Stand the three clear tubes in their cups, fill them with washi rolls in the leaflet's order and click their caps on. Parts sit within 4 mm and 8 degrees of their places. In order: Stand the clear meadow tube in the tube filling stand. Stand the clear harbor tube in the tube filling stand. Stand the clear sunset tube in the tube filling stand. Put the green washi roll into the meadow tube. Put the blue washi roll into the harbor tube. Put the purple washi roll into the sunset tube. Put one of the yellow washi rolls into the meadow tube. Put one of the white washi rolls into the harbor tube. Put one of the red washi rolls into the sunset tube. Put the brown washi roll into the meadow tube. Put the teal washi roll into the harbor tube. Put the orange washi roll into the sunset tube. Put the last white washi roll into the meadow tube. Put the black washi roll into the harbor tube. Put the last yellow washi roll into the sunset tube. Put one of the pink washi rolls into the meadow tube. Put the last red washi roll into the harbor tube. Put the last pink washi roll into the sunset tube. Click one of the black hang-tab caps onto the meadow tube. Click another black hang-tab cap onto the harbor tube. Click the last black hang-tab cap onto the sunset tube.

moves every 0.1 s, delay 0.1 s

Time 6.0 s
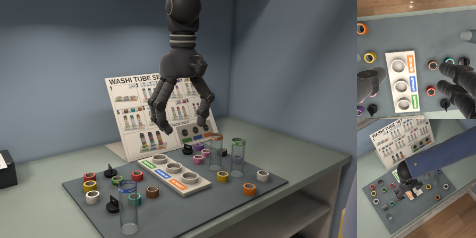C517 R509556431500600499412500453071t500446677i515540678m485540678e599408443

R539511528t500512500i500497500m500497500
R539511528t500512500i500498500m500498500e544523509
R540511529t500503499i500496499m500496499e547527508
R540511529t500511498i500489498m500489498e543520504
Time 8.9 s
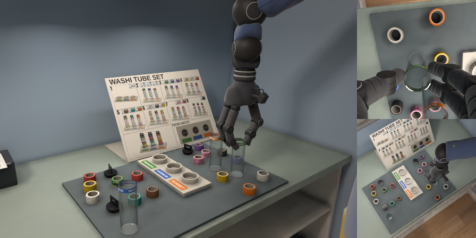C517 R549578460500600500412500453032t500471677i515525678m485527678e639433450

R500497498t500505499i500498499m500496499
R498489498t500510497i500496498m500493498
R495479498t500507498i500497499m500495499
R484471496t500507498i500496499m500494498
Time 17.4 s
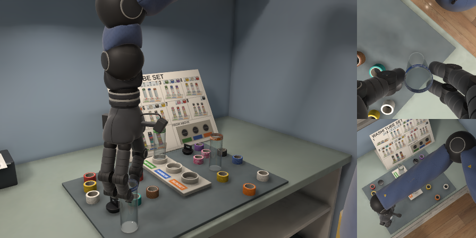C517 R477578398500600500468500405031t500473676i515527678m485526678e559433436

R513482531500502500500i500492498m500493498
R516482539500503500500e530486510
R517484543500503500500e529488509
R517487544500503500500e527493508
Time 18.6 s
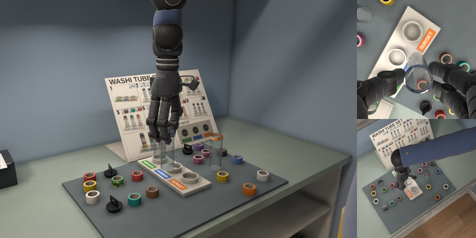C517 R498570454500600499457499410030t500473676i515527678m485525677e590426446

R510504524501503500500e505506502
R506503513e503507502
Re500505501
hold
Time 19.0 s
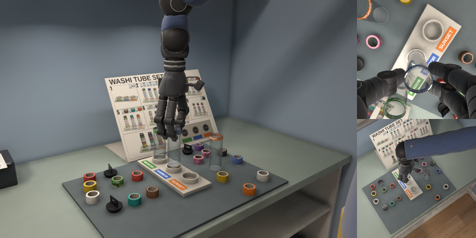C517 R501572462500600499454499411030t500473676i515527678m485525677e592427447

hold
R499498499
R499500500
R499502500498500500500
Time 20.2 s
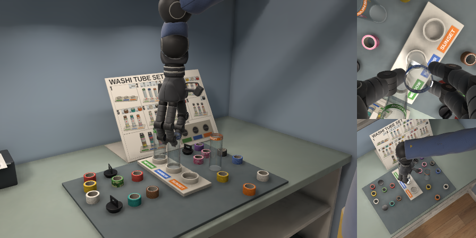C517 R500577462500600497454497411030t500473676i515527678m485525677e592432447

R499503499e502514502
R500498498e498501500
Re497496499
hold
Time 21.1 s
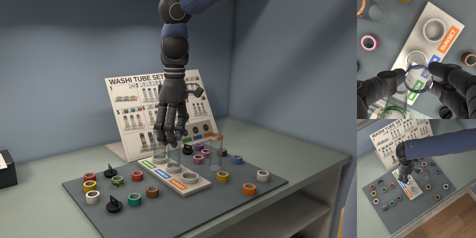C517 R500577462500600497454497411030t500474676i515527678m485525677e592433448

Rt500499500i500501500m500501500
R500498498t500498500i500503500m500503500
Rt500497500i500504500m500504500
R500498499t500493500i500506500m500507500
Rt500492500i500507500m500508500
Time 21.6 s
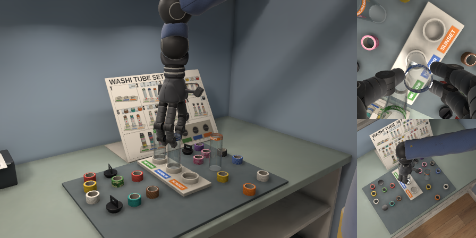C517 R500577462500600497454497411039t500469676i515531678m485530678e592433448

hold
hold
R499491498t500498500
R500481499
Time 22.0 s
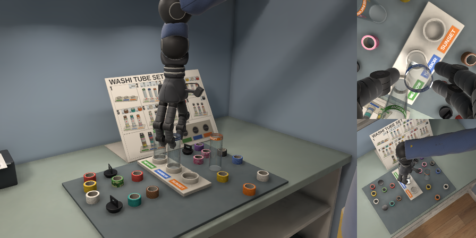C517 R500576462500600497454497411051t500463676i515536678m485536678e592433448

R506471500
R514468502501500500500
R526478505e525486501
R537492509e530493502
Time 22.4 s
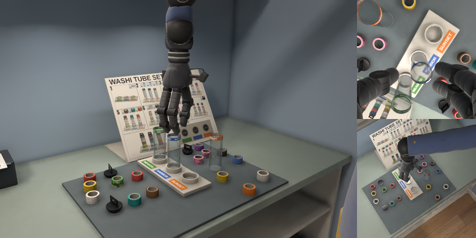C517 R504565463499600498455498411052t500462676i515536678m485536678e598427448

R542504510500500499500e533501503
R541509510501500500500e532503502
R540511509e531506502
R538510507501500499500e533515503
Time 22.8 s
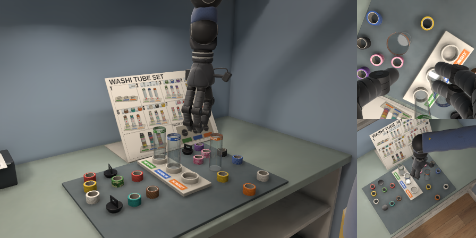C517 R522568469499600499454499411052t500462676i515536678m485536678e612424449

R529507505e530520503
R520504504e521517502
R510501501e509508501
R502499499501500500500e502502500
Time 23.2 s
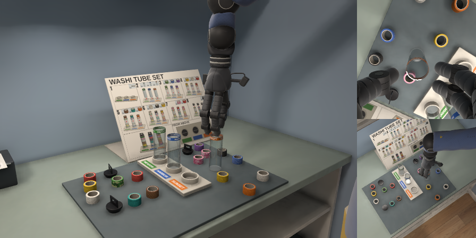C517 R533571472500600499454499411052t500462676i515536678m485536678e625430450

hold
hold
R500498499
hold
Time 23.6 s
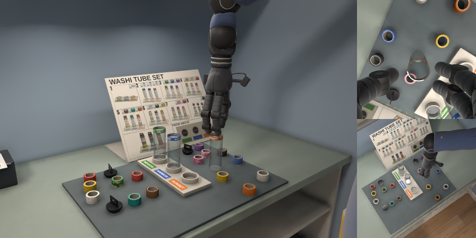C517 R533571472500600500454500411052t500462676i515536678m485536678e626430450

R501499499
hold
R500499499
hold
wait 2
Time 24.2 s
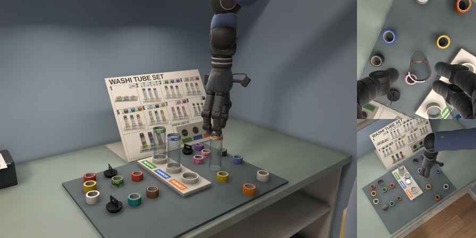C517 R534571472500600500454500411052t500462676i515536678m485536678e626430450

R498503497t500504500i500495500m500496500
R497508496
R498514497t500504500i500495500
R499517498t500504500i500495500m500496500
R500515498t500504500i500495500
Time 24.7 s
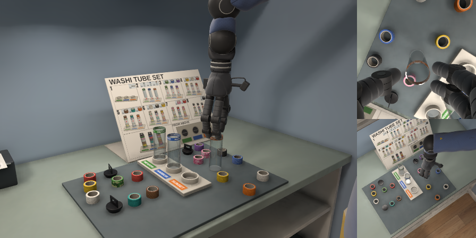C517 R533575471500600500455500411044t500466676i515532678m485533677e625432451

R500511499t500504500i500495500m500496500
Rt500504500i500495500m500496500
Rt500504500i500495500
Rt500504500i500495500m500496500
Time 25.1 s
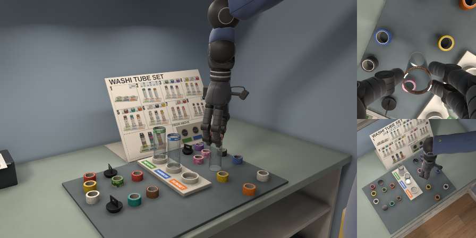C517 R533580471500600500455500411033t500471676i515526678m485528677e624436451

R499498498t500499500i500501500
R496492495t500501499i500498499m500501500
R492485490t500506498i500495498m500498499
R485478482t500509498i500494498m500497499e490488499
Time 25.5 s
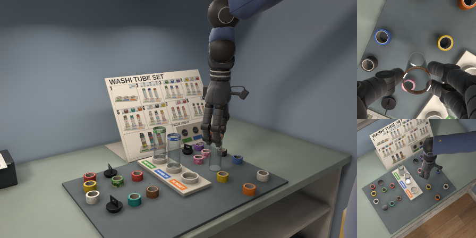C517 R532578470500600500454500411033t500471676i515525678m485527678e623435451

R478475475t500507499m500496499
R473479470
R471486466t500506498m500495499
R471494467i500494499e474502500
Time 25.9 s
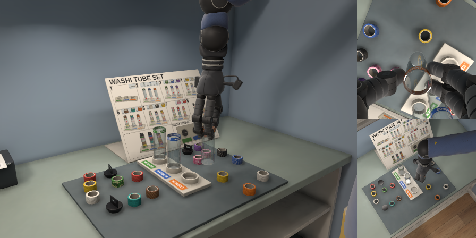C517 R525570461499600501454500411031t500473676i515525678m485527678e619430451

R473502469m500496499e473505500
R478506475e477507500
R485507482499500500500
R493504491
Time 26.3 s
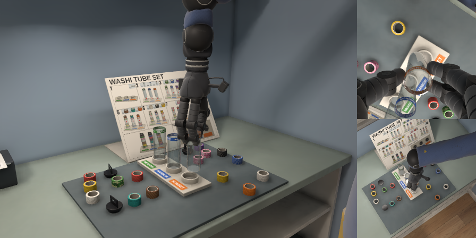C517 R514571448500600501454500411030t500473676i515525678m485527678e608431450

hold
hold
R500498498
hold
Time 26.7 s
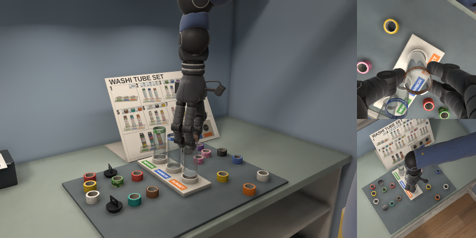C517 R512572446500600500454500411030t500473676i515525678m485527678e606432450

hold
R499498499
R499498499
R499498498
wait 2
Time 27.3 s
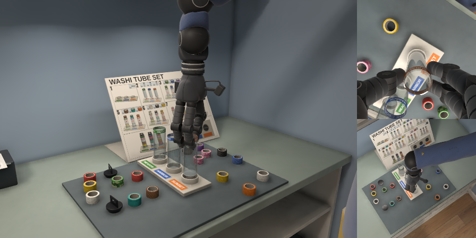C517 R512572446500600500454500411030t500473676i515525678m485527678e606432450

hold
R500500499
R500502498500500501500
R501503498
R500504498500500501500
R499504499
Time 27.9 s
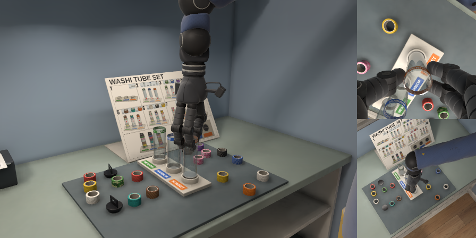C517 R512573446499600499454499411030t500473676i515525678m485527678e607433450

R499504499
R500504498
R500505498
R500505498
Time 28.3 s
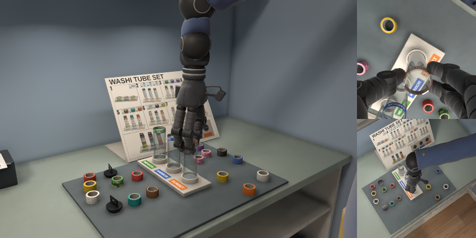C517 R512575446498600499454499411030t500473676i515525678m485527678e607435450

R500505498
R500503499
R500498499i500494498m500495499
Ri500493498
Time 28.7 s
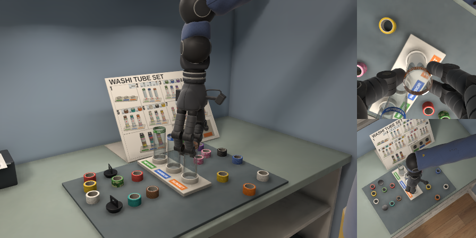C517 R512577446498600499454499411030t500473676i515524678m485526677e607436450

R499499499
hold
hold
hold
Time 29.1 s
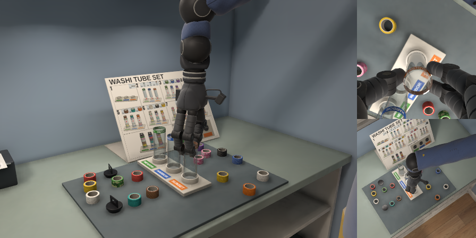C517 R512577446498600499454499411031t500472676i515525678m485526678e607436450

Rt500505499i500495499m500496499
R499498499t500502500i500498500m500499500
Rt500499500i500501500m500501500
Rt500498500i500502500m500502500
R500498498t500497500i500503500m500503500
Rt500496500i500504500m500504500
Rt500495500i500508500m500505500
hold
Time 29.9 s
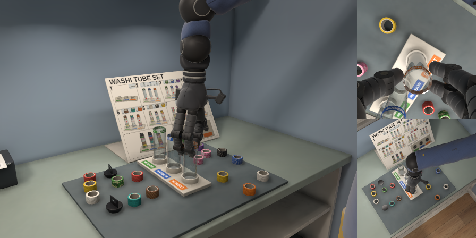C517 R512577446498600499454499411039t500468676i515528679m485530678e607436450

hold
R500490499t500502500i500498499m500498500
R498481499m500498500
R489472499
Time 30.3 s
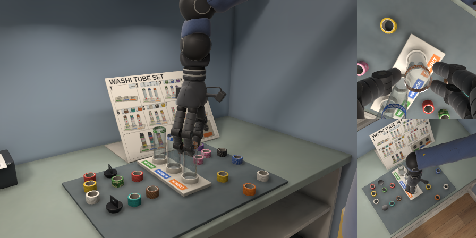C517 R512574446498600500454499411044t500466676i515533678m485532678e607435450

R479471498i500499500
R465481499e469492496
R455498499500500499500e455503495
R452511500e450513494
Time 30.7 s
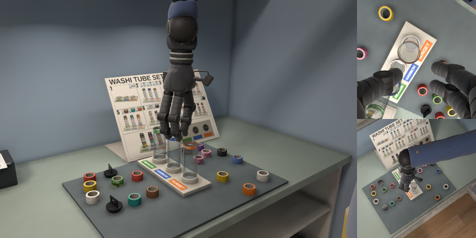C517 R498566445499600499454499411041t500468676i515531678m485531678e596430448

R454517500
R456520500501500500500
R458523499
R460526499
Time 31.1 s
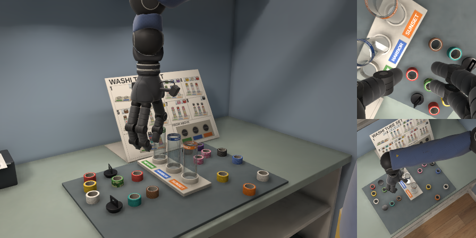C517 R481574445500600499454499411041t500468676i515531678m485531678e581436445

R462529499e458526487
R466532500
R471533500
R480527499501500500500
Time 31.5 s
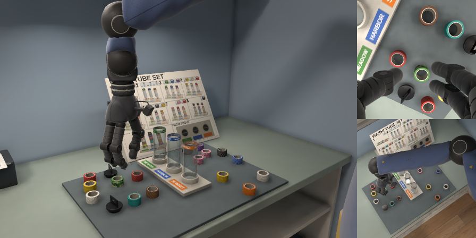C517 R464589445500600499454499411041t500468676i515531678m485531678e560450438

R487519499
R495509499
R499502499
hold
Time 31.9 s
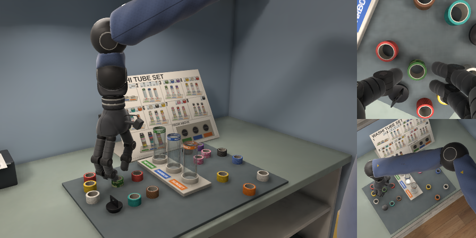C517 R461594445501600499455500411041t500468676i515531678m485531678e555454435

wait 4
R500499499
hold
hold
hold
R500505499t500504500i500496500m500496500
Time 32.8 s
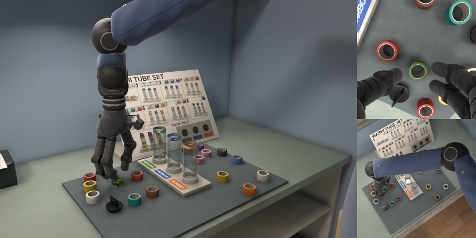C517 R461595445500600500454500411041t500468676i515531678m485531678e556454435

R499512499
R499513498t500504500i500496500m500496500
R500509498t500504500i500496500m500496500
R500504499t500504500i500496500m500496500
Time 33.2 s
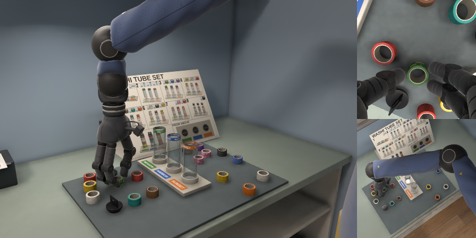C517 R461600445500600500455500411031t500473676i515526678m485527678e555458435

Rt500504500i500496500m500496500
Rt500504500i500496500m500496500
R500497499t500501500i500501500m500501500
R501490501501501500500t500504499i500498499m500498499
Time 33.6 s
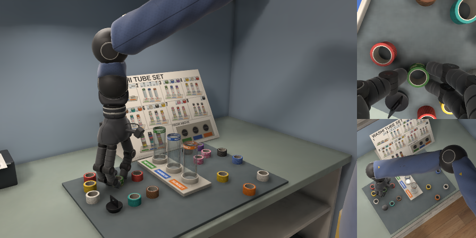C517 R461600445500600500455500411026t500475677i515524678m485524678e555459435

R504481503t500507497i500495498m500495498e503487502
R509469508t500509497i500492498m500492498
R514462513i500493498
R517459517499501500500m500492498
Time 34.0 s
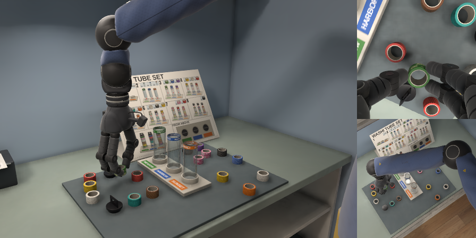C517 R464591448500600501454501411024t500477676i515523677m485524678e558452437

R519460520t500508497
R520462522500501500500e519475506
R522465524500502499500
R525469526
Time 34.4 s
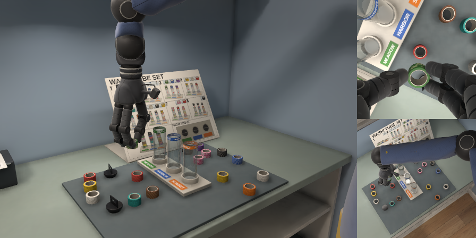C517 R472574458499600501452500412023t500477676i515522677m485524678e568441441

R527474528
R529484530500501500500
R529493530
R523502523500501499500
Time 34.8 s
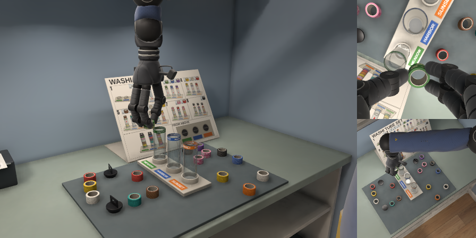C517 R484565471499600500451500413023t500477676i515521677m485524678e579434444

R514505515500501499500e502504501
R506504506
hold
hold
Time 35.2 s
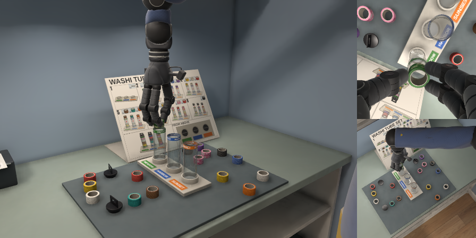C517 R489567478500600500450500414023t500477676i515521677m485524678e583434445

hold
hold
R500500499
R500502499
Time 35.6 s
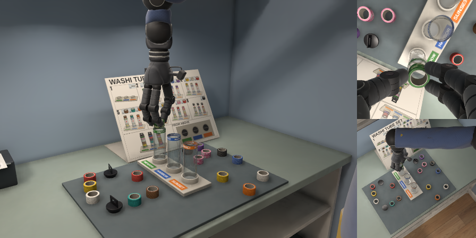C517 R489567478500600500450500414022t500477676i515521677m485524678e583434445

R500503499
R500503498
R500502498
R500502498
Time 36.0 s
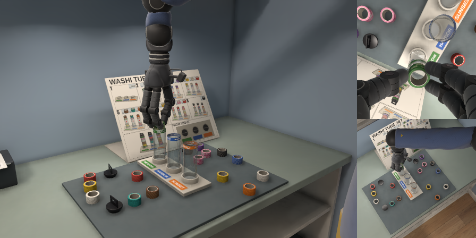C517 R489569478500600500450500414023t500477676i515521677m485524678e583435445

R500501499
hold
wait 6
Rt500505499i500497500m500495499
Rt500501500i500499500m500499500
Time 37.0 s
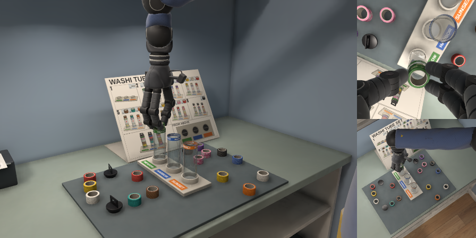C517 R489570478500600500450500414023t500477676i515522677m485524678e582436446

Rt500499500i500501500m500501500
Rt500498500i500503500m500503500
Rt500497500i500504500m500504500
Rt500494500i500507501m500505500
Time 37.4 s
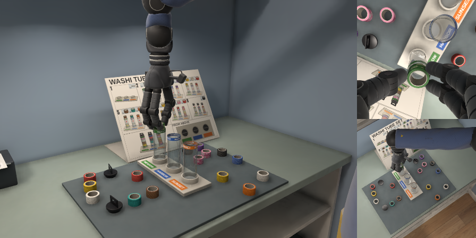C517 R489570478500600500450500414028t500474676i515524677m485526678e582436446

Rt500494500m500504500
Ri500504501
hold
R504496499t500499500i500502500
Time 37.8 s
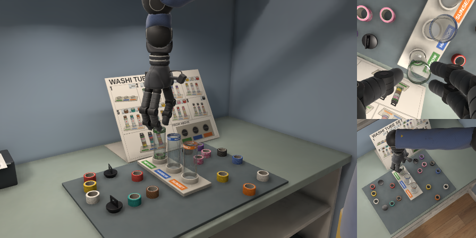C517 R489570478500600500450500414039t500468676i515530678m485530678e582436446

R511490499500501500500
R523488500500502500500
R536491500500503500500
R545500500500504500500
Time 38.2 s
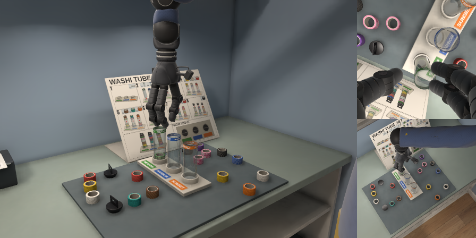C517 R499567479500600500447500415040t500468676i515531678m485531678e593433448

R547509501500504500500e540505506
R544517501500504500500e536510505
R542522501500504500500e533513504
R542525501500504500500e531516503
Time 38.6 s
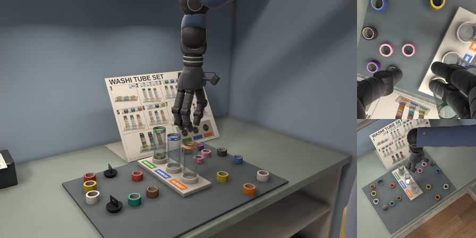C517 R518574480500600501442500418041t500468676i515531678m485531678e610435451

R541526500500504500500e531516502
R541525500500504500500
R542524500500504500500
R542524501500504500500
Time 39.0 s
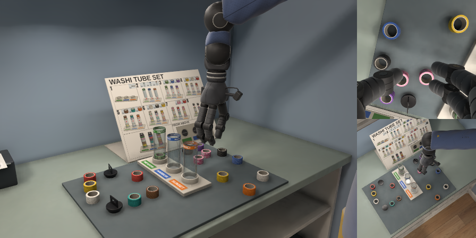C517 R536585482500600500438500422041t500468676i515531678m485531678e625441452

R541522500500504500500
R535517500500504500500e524509498
R526512500500503500500e516508498
R515506500500502499500e507506499
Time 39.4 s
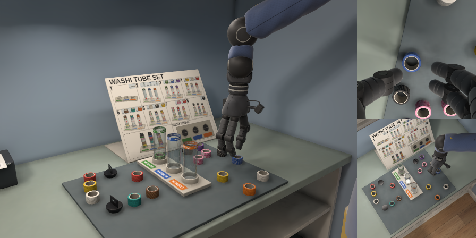C517 R552594483500600500433500425041t500468676i515531678m485531678e636445451

R506502499
hold
hold
hold
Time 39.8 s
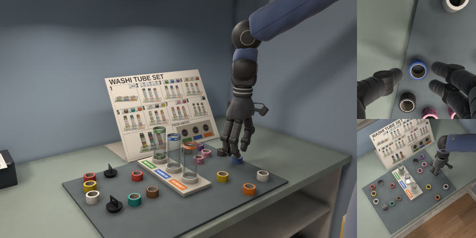C517 R553595483500600500433500426041t500468676i515531678m485531678e637446451

R500505498t500504500i500495500m500495500e504514501
R500511498
R500513499t500504500i500495500m500495500
R498509499t500504500i500495500m500495500
